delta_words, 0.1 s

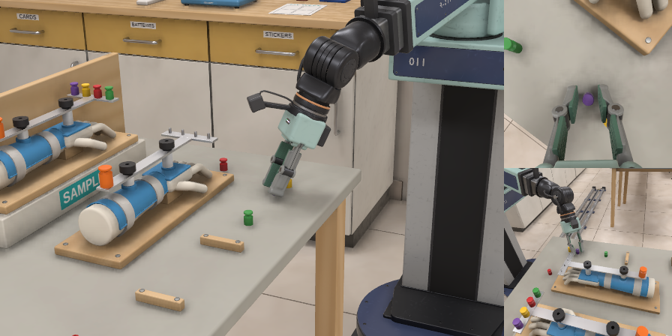R 28 508 1212, -42 90 -11, -25 0 97, 27. Camera 516, -1 37 93, 100 2 0

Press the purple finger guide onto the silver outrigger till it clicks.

R left 1 down 1
